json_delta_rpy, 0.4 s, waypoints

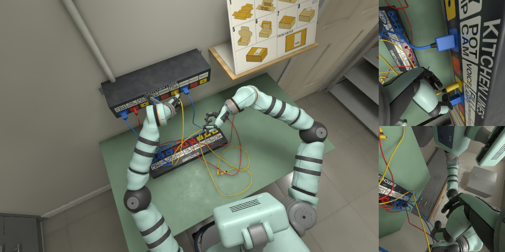R 581 -64 1119, 55 67 -50, -77 64 0, 13, tips 14 21 90, 15 57 92, 5 37 62. L 719 -25 1147, 57 -82 -8, 1 -9 100, 11, tips 14 -23 90, 14 -56 92, 5 -38 65. Base. Camera 256 128 1806, 43 -17 -88, -43 -90 -3

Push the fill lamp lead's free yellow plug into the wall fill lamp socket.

{"right": {"position": {"x": 0.0, "y": 0.1, "z": 0.0}, "thumb": {"thumb_x": 0.1, "thumb_y": 0.2, "thumb_z": 0.0}, "index": {"index_x": 0.0, "index_y": 0.7, "index_z": 0.0}, "middle": {"middle_x": 0.0, "middle_y": 0.0, "middle_z": 0.1}}, "left": {"position": {"x": -1.0, "y": -0.4, "z": 0.7}, "thumb": {"thumb_x": 0.0, "thumb_y": 0.1, "thumb_z": 0.0}, "index": {"index_x": -0.1, "index_y": 0.4, "index_z": -0.1}, "middle": {"middle_x": 0.0, "middle_y": 1.5, "middle_z": -3.5}}, "base": {"forward": 0.2, "left": 0.0, "turn_left": 0.0}}
